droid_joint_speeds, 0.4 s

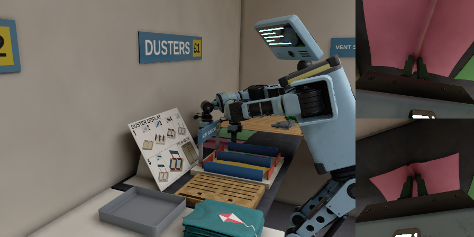R joints 107 9 -101 42 -87 75 -145, 656 -134 13, 1 0 -100, -2 -100 0, 13. L joints 101 -12 -94 61 78 -82 74, 478 -132 14, 0 0 -100, -1 -100 0, 13. Torso joints 419. Base. Camera -37 1566 551, 45 -87 -21, -89 -46 -1

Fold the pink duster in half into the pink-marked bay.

[0.00, 0.00, 0.00, 0.00, 0.00, 0.00, 0.00, 0.95, 0.00, 0.00, 0.00, 0.01, 0.00, 0.00, 0.00, 0.95, 0.000, 0.000, 0.000, 0.000]
